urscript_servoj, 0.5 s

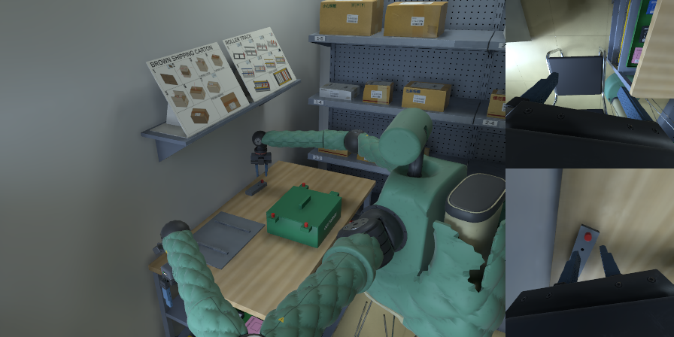R joints 84 33 -87 59 86 -86 73, 1015 -321 82, 0 0 -100, -74 -67 0, 37. L joints 60 104 -58 126 97 -88 24, 474 606 223, 0 0 -100, 0 -100 0, 110. Torso joints 632. Base. Camera -370 1120 1103, 64 -63 -44, -72 -69 -5
servoj([1.4594, 0.5767, -1.5254, 1.0251, 1.4970, -1.4962, 1.2823]) # right
rq_move(169) # right
servoj([1.0419, 1.8122, -1.0069, 2.2041, 1.6933, -1.5329, 0.4242]) # left
rq_move(0) # left
set_torso([0.632])
set_base([0.000, 0.000, 0.0000])

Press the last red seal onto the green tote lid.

servoj([1.4100, 0.5473, -1.5160, 0.9404, 1.4754, -1.4528, 1.2279]) # right
servoj([1.0421, 1.8137, -1.0077, 2.2052, 1.6936, -1.5319, 0.4238]) # left
set_base([0.000, 0.000, 0.0001])
